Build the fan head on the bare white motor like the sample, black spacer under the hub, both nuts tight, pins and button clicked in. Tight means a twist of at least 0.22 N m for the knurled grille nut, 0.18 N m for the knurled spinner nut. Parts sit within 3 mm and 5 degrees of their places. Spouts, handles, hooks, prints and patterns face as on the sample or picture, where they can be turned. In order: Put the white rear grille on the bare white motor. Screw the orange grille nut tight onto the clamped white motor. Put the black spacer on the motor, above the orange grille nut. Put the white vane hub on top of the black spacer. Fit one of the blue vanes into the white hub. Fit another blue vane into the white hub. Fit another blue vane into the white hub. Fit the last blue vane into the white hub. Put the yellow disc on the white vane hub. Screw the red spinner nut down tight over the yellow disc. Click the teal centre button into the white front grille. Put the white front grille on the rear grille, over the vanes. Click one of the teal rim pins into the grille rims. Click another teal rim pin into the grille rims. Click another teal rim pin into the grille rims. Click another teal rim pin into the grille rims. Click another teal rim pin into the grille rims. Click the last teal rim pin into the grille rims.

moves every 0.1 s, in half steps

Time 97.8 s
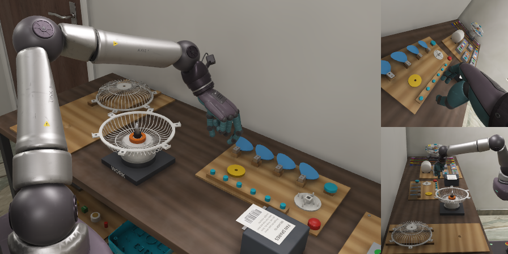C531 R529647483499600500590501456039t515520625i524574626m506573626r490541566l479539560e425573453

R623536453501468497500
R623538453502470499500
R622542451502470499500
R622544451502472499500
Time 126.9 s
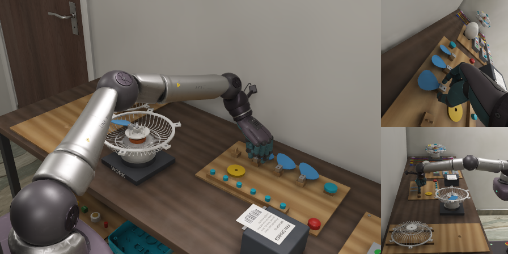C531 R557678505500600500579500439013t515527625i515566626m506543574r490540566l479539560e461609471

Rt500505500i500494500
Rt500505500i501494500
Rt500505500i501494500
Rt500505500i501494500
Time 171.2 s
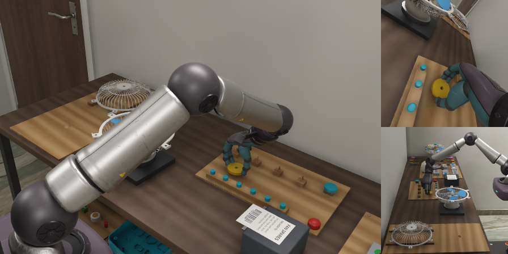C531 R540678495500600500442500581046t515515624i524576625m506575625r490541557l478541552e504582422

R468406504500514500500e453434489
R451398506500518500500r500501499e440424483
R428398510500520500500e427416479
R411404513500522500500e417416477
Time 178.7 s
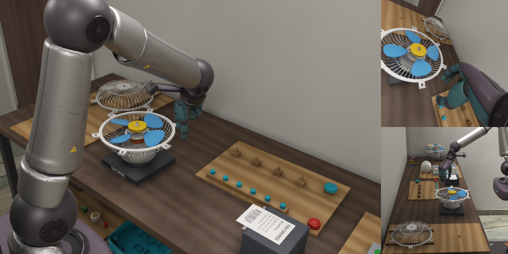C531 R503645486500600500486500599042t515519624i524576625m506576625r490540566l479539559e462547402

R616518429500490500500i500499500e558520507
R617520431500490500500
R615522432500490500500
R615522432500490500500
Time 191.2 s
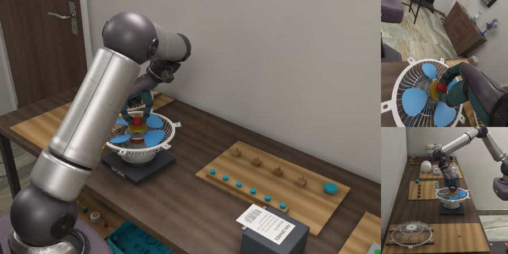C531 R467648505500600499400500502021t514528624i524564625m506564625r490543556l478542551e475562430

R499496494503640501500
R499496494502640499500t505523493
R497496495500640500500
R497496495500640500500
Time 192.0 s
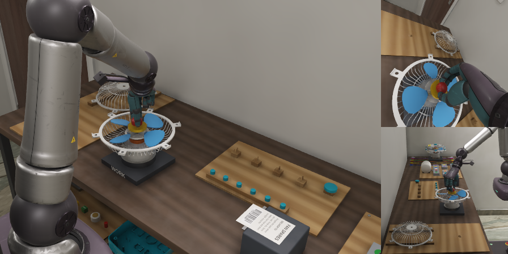C531 R467648505500600499491501600021t514529624i524564625m506564625r490543556l478542551e451546409

R496496497502572499500t506522493i498487496m499490496
R495496498502568499500
R495498498500564500500
R495498498500562500500
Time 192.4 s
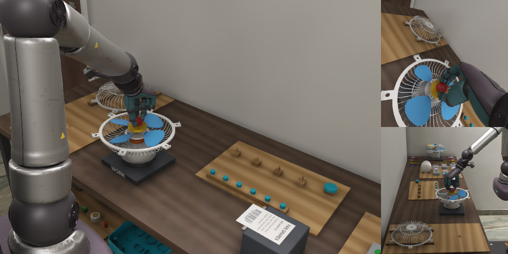C531 R467648505500600500531500595021t514529624i524565625m505564625r490543556l478542551e440545409

R496498497499566498500
R497498499499576498500e399520533
R497496499499584498500
R496496500499596498500
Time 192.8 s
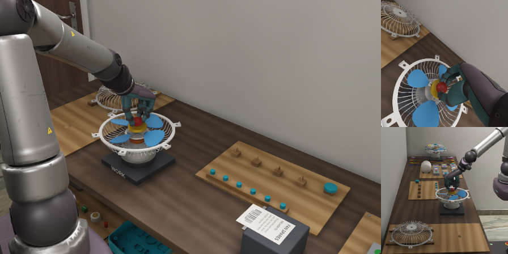C531 R467648505499600500566501575020t514529624i524565625m505564625r490543556l478542551e425547413

R498496501499612498500
R498496501499626498500
R498496501500636496500
R498496501499638498500
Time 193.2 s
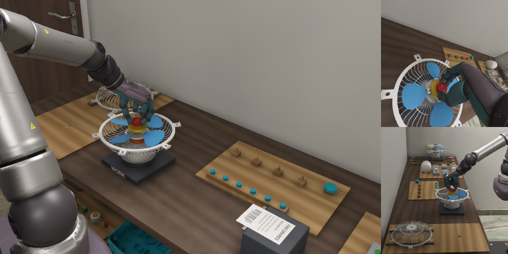C531 R467648505499600500599501517021t515528624i524564625m505564625r490543556l478542551e407557425

R498496501499638498500
R499496503500638500500
R501496502500638500500
R501496502498630501500
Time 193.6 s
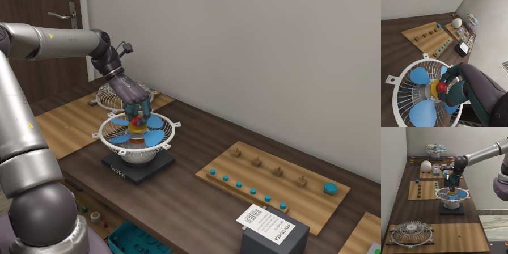C531 R467648505500600500581500441021t514529624i524564625m505564625r490543556l478542551e403572443

R500496500498614501500
R500496500498586501500
R500496500498552501500
hold
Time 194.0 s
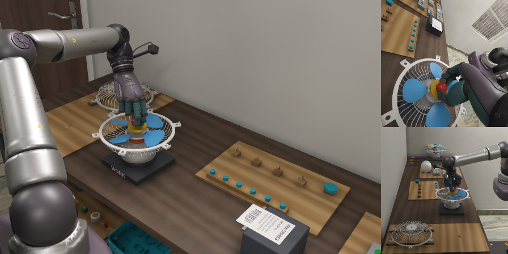C531 R467648505500600499539499408020t514529624i524565625m505564625r490543556l478542551e410581455

hold
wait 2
Rt503512497i498492498m500494498
Rt500501500i500499500m500499500
Rt500498500i500502500m500502500
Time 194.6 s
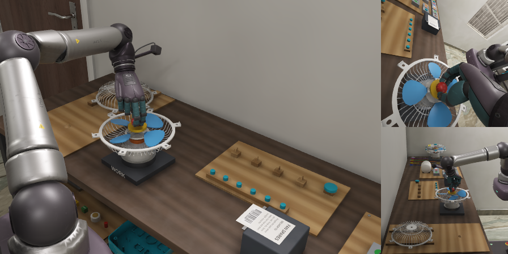C531 R467648505500600499535499406022t514528625i524565626m505565626r490543556l478542551e411582456

Rt500496500i500504500m500504500
Rt501492499i500508499m500508499r500499502l500499501
Ri500507499m501508499r500498504l500498504
Rt500496500i500504500m501505500r500497505l501497504
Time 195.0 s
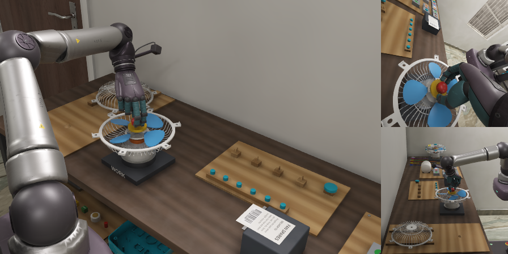C531 R467648506500600499536499407037t515521624i524573625m505573625r490542558l478541553e411582456

Rm501501500r500499506l501499505
R501498497502488499500
R501498497502462499500t500501500r500501503l500500503
R500498496500430500500r500500502
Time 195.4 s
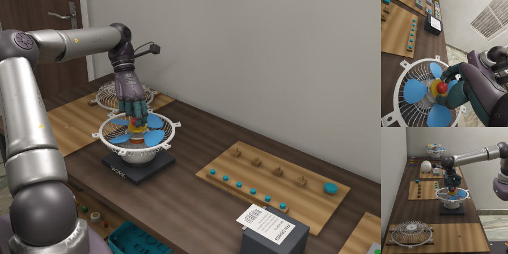C531 R467648506500600499539499408039t515520624i524574625m506574625r490541564l479539557e410581454

R500498496500400500500l500500502
R500498496500380500500r500499501
R500498496500368500500e464422397
R500498496500362500500r500500501
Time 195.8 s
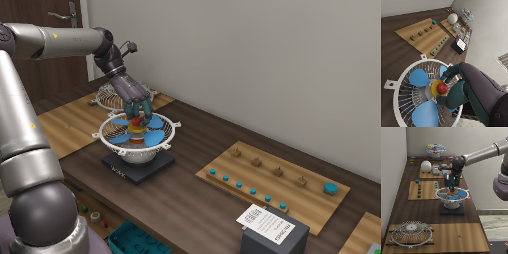C531 R467648506499600500587500451039t515520624i524574625m506574625r490540565l478539560e403570441

R500498496502362499500
R500498496502362499500
R498500496502362499500
R498500496502368499500
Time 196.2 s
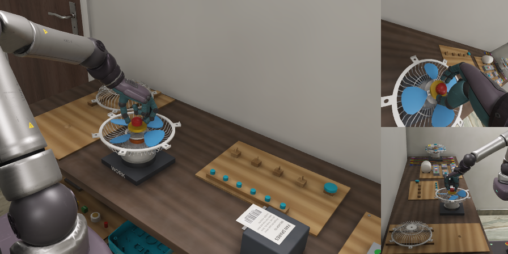C531 R467648505499600499596501527038t515520624i524574625m506574625r490540566l478539560e409556423

R498500496502384499500
R499498498502400499500
R499496498502412499500
R501494497503422501500
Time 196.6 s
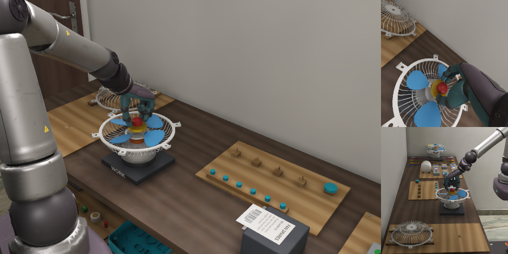C531 R467648505500600499567501575038t515520624i524574625m506574625r490540566l478539560e426547413

R503494496503432501500
R503496496503438501500
R503496496502440499500
R501496497502438499500
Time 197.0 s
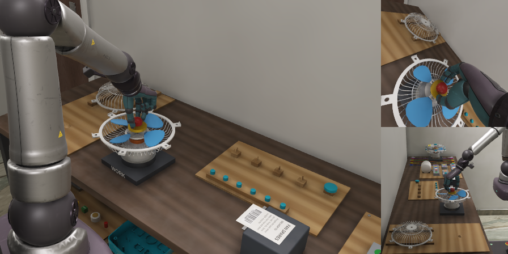C531 R467648505500600499528501596038t515520624i524574625m506574625r490540566l478539560e440545410

R501496497502432499500
R501498497501428502500e564508501
R502496499501422502500
R502496499501406502500
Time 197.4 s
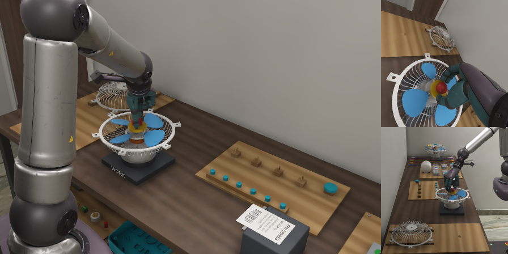C531 R467648505500600499489501599038t515520624i524574625m506574625r490540566l478539560e451546409

R502496499503386501500
R501498497503372501500
R501498497502364504500
R503498496501362502500
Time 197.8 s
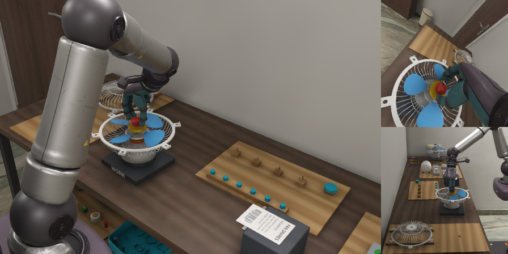C531 R467648506501600500429500570038t515520624i524574625m506574625r490540566l478539560e465551416

R503500496501362502500
R503500494500362500500
R502502495497362499500e539574595
R502502495497362499500
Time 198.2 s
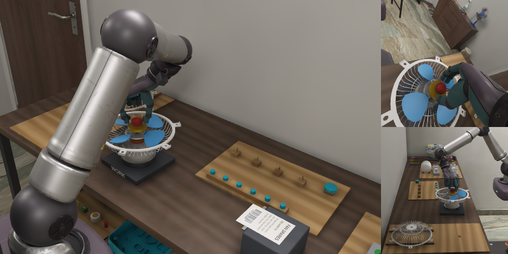C531 R467648505500600501400500498038t515520624i524574625m506574625r490540566l478539560e476562430

R503502496497364499500
R503502496499378498500
R501500497499398498500
R501500497499432498500
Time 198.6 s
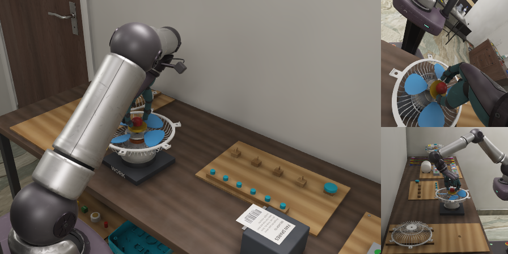C531 R467648505499600501426500433038t515520624i524574625m506574625r490540566l478539560e476572442

hold
hold
hold
hold
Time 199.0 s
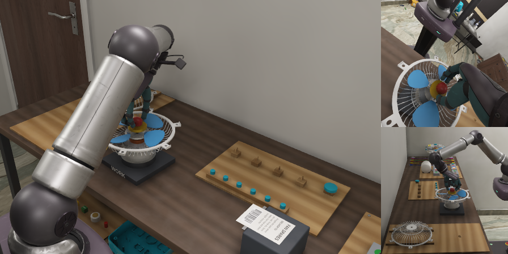C531 R467648505499600500437500422038t515520624i524574625m506574625r490540566l478539560e475573445

Rt500504500i499495500m500496500
Rt500505500m500495500
Ri500494500m500495500
Rt500504500i500495500m500495500
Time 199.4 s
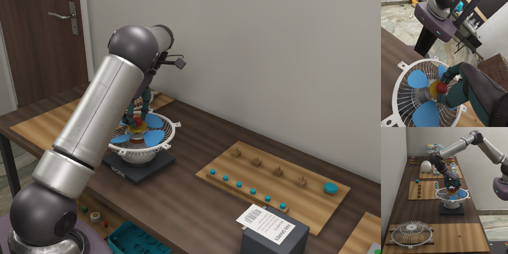C531 R467648505500600500437500422029t515525624i524569625m506569625r490540566l478539560e475573445

Rt500504500i500495500m500495500
Rt500504500i500494500m500495500
Rt500502500i500498500m500499500
Rt501511497i499495498m500495498r500500498l501500498
Rt502519494i498491497m499492496r500500497
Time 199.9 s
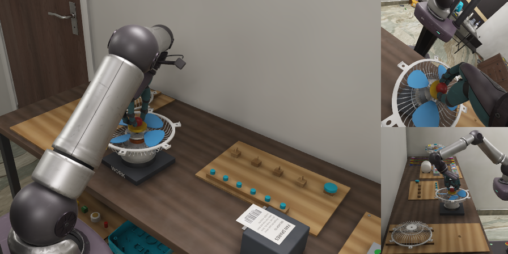C531 R467648505500600500437500422024t515526625i524565626m507566626r490540566l478539560e475573445

Rt501516495i499492497r500500497l501500497
R499496498500502500500t501514496i499493498m500493497r500500497
R498496496500524500500r500500497l501500498
R499496498500552500500r500500497l500500498
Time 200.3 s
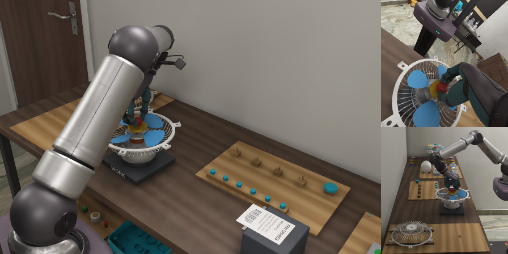C531 R467648505500600500436499423021t515528624i524564625m506565625r490540562l479539556e475573445

R500496496500586500500
R501496497500612500500r500500497l500500498e507454439
R501496497500628500500
R499496498500634500500r500501498l500501498
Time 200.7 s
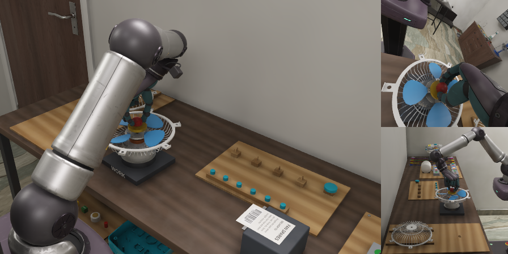C531 R467648505500600499404500471022t515528624i524564625m507565625r490540559l479539554e477567436

R499496498502636499500
R499496498502638499500
R501496497502638499500r499501499l500501499
R502496499503638501500
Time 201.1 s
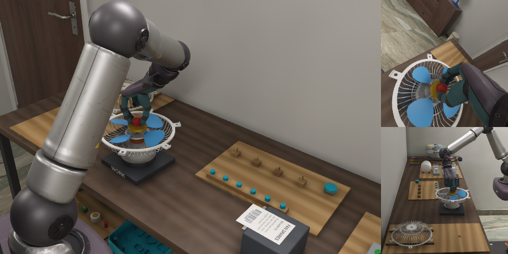C531 R467648505500600499412501548022t515528624i524564625m507565625r490541557l478541552e470555421

R502496499502638499500t502516496r500501499l500501499
R502496499502636499500t502514496r500501499
R502496499502620499500
R503496496502600499500t502517495i499492498r500501499
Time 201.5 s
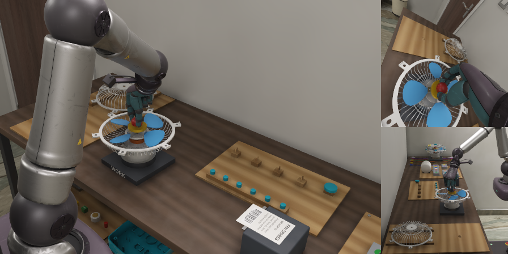C531 R467648505500600499470501596022t515528624i524564625m507565625r490542556l478542551e456547410

R503496496502586499500t502515496i499493498
R503496496502578499500t501514496
R501496497502572499500
R501496497502566499500t501515496
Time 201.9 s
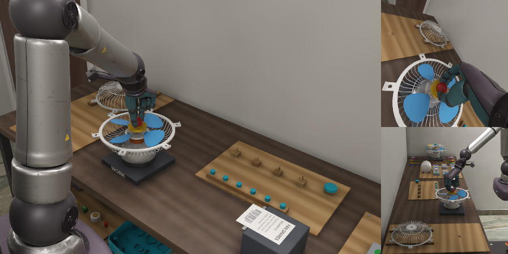C531 R467648505500600499512501599021t515528624i524564625m507566625r490543556l478542551e445545409

R501496497500562500500t501514496
R502496499500562500500
R502498499500570500500t501515496
R504496498502578499500t501514496m499493498
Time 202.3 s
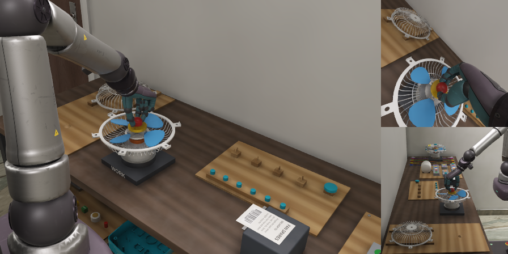C531 R467648505499600499551501586021t515528624i524564625m507566625r490543556l478542551e433546411

R503496496501586497500
R503496496501600497500
R503496496499616498500
R503496496501630497500
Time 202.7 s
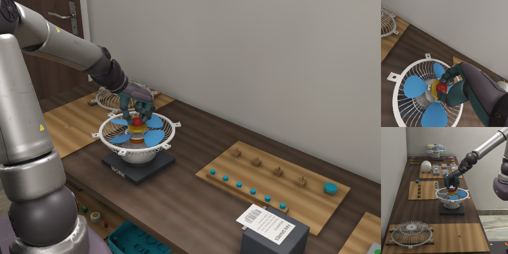C531 R467648505500600500584501555021t516528624i524564625m506565625r490543556l478542551e417551418

R503496496502636499500t500516495m500493497
R503496496500638500500t501519494i498491497m500492497
R503496496500638500500t501521493i498490497m500491496
R501496497498638501500
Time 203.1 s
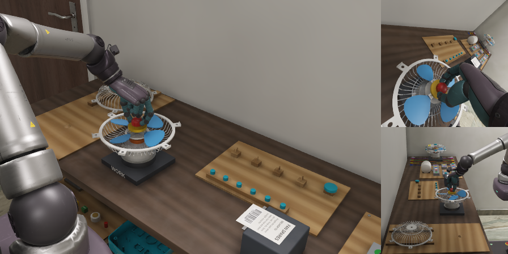C531 R467648505501600500596500472021t515528624i524563625m507565625r490543556l478542551e405564435

R500496496498638501500
R500496496499626503500
R500496496499608503500
R500496496501576502500
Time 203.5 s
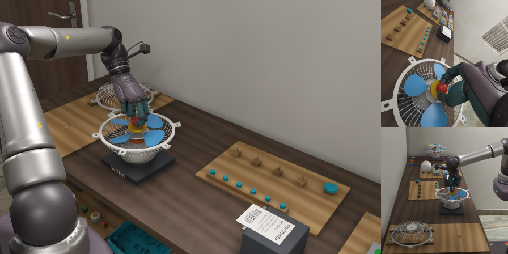C531 R467648505501600500558499419021t515528624i524563625m507565625r490543556l478542551e409577451

hold
hold
hold
hold
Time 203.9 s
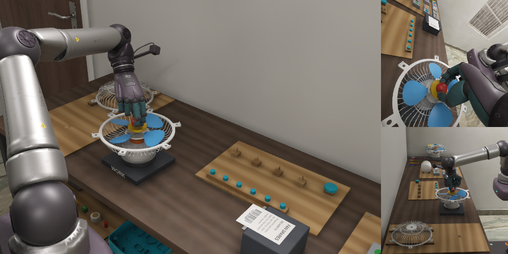C531 R467648505502600500536499407021t515528624i524563625m507565625r490543556l478542551e412579454

Rt501519494i499491497m499492497
Rt501509498i499496499m500496499
Rt500499500i500501500m500501500
Rt500498500i500503500m500503500
Rt500496500i500504500m500504500
Rt500494500i499508500m500507500r500499502l500499501
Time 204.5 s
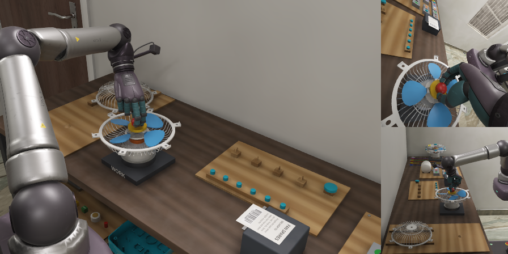C531 R467648505501600500536499407027t515525624i524566625m507567625r490543556l478542551e412579454

Rt500494500r500498506l500499503
Rt500497500i500504500r500499505l500499503
Rr500499503l501499506
R501500497501482502500r500500502
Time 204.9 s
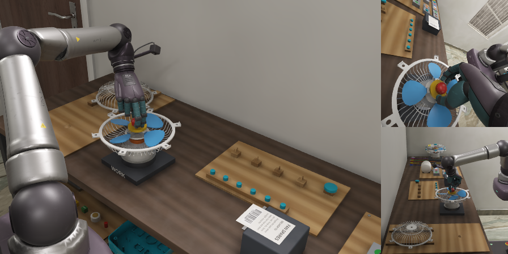C531 R467648505501600500536500407039t515520624i524573625m507573625r490541561l478540555e412579454

R501498497501456502500r500500502l501499504
R501498497500420500500r500500502
R500498496500392500500r500500502
R498498496500374500500r500500502
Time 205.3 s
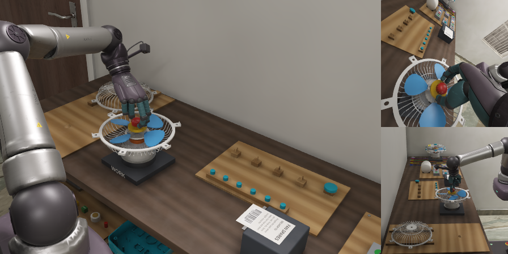C531 R467648505500600500567500426039t515520624i524573625m507573625r490541564l479539559e408573447

R498498496500366500500
R499498498499362498500r500499502
R499498498501362497500
R499500498502360499500
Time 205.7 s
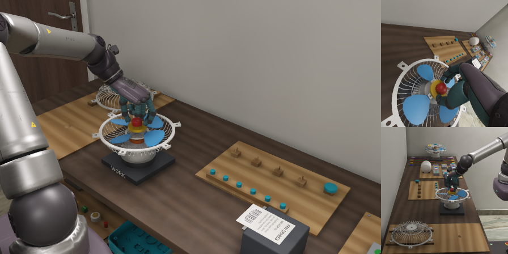C531 R467648505500600500600500494039t515520624i524573625m507574625r490540566l479539559e408560430

R498500496502362499500
R498498496502372499500
R498498496502388499500
R498498496503402501500
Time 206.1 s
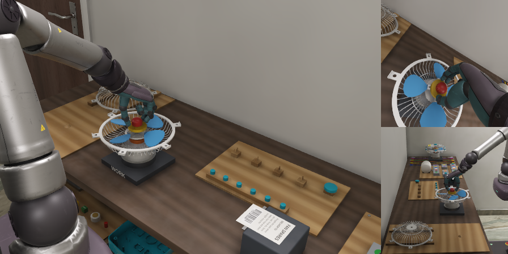C531 R467648505500600499577501563039t515520624i524573625m507574625r490540566l479539559e422549416

R501498497503414501500
R501496497503426501500
R504494498502434499500
R503494496502438499500
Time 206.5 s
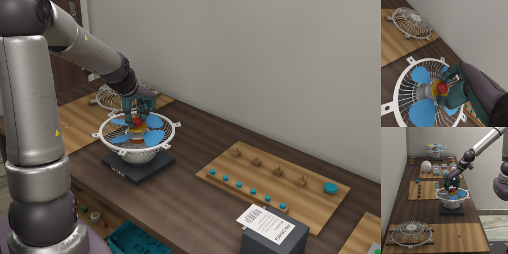C531 R467649505500600499541501591039t515520624i524573625m507574625r490540566l479539559e437545410

R504496498502440499500
R501496497503436501500
R501496497501432502500
R501496497501428502500
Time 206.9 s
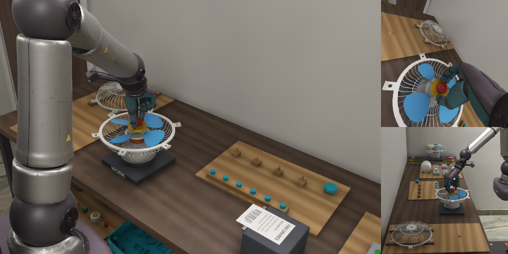C531 R467649505500600499507501600039t515520624i524573625m507574625r490540566l479539559e449545408

R502496499503420501500e567514509
R500498500503402501500
R500498500503382501500
R501498497503368501500
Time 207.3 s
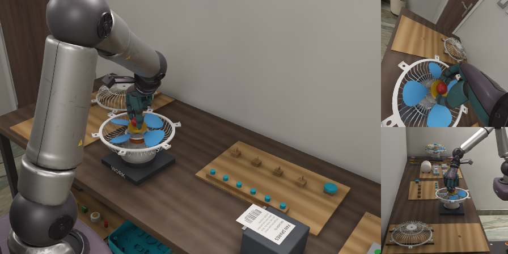C531 R467648505500600499464501593039t515520624i524573625m507574625r490540566l479539559e461549411

R503498496501364502500
R503498496500362500500
R503500496500362500500
R503502496500362500500
